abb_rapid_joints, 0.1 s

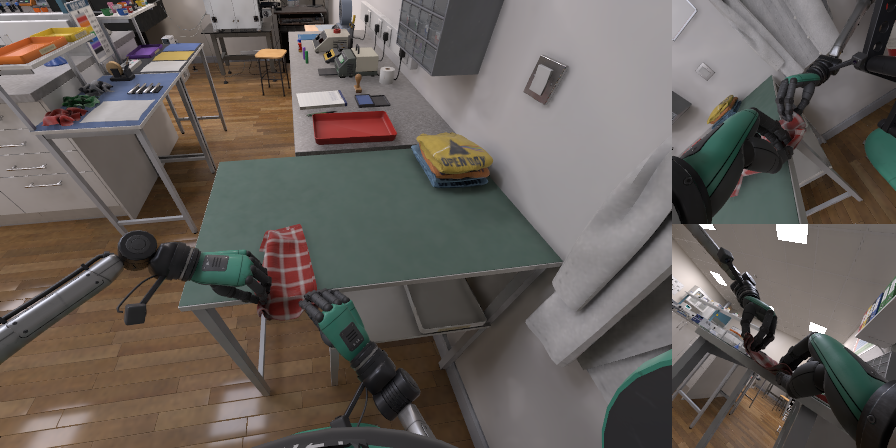R joints -29 0 -15 101 138 -37 -147, 356 10 905, 74 52 -41, 34 24 91, 0, tips 15 42 123, 20 55 125, 4 54 125, -13 50 122, -28 52 109. L joints 28 52 -45 101 107 -60 -73, 380 107 924, -2 -31 -95, 4 95 -31, 0, tips 18 -45 122, 23 -58 126, 4 -54 124, -13 -51 122, -28 -53 109. Torso joints 364. Base. Head -8 45. Camera 92 -11 1423, 68 -10 -72, -14 -99 0
T_ROB_R: MoveAbsJ [-29.0,-0.3,-14.6,101.0,137.8,-36.8,-147.1], vmax, fine, tool0;
T_ROB_R: g_MoveTo 0.0;
T_ROB_R: Set_thumb [14.9,42.3,122.7];
T_ROB_R: Set_index [20.0,55.3,125.4];
T_ROB_R: Set_middle [4.2,54.2,124.7];
T_ROB_R: Set_ring [-12.7,50.2,121.9];
T_ROB_R: Set_little [-27.8,52.3,109.4];
T_ROB_L: MoveAbsJ [27.8,51.8,-45.5,101.0,106.5,-60.2,-73.3], vmax, fine, tool0;
T_ROB_L: g_MoveTo 0.0;
T_ROB_L: Set_thumb [18.0,-44.6,122.0];
T_ROB_L: Set_index [22.5,-58.5,125.9];
T_ROB_L: Set_middle [4.3,-54.1,124.1];
T_ROB_L: Set_ring [-12.7,-51.0,121.7];
T_ROB_L: Set_little [-27.5,-53.1,109.2];
Set_torso [364.5];
Set_base [0.0,0.0,0.0];
Set_head [-8.0,45.0];

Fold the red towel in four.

T_ROB_R: Set_thumb [18.1,64.5,112.2];
T_ROB_R: Set_index [19.6,39.6,119.1];
T_ROB_R: Set_middle [4.5,48.6,122.3];
T_ROB_R: Set_ring [-12.7,49.2,121.9];
T_ROB_R: Set_little [-27.8,51.3,109.4];
T_ROB_L: MoveAbsJ [27.6,52.2,-45.1,101.0,107.1,-60.6,-73.7], vmax, fine, tool0;
T_ROB_L: g_MoveTo 2.2;
T_ROB_L: Set_thumb [15.0,-36.6,124.0];
T_ROB_L: Set_index [20.5,-57.5,124.8];
T_ROB_L: Set_middle [4.3,-58.1,125.1];
T_ROB_L: Set_ring [-12.7,-58.7,121.7];
T_ROB_L: Set_little [-28.5,-60.1,109.2];
Set_base [0.1,0.0,0.0];
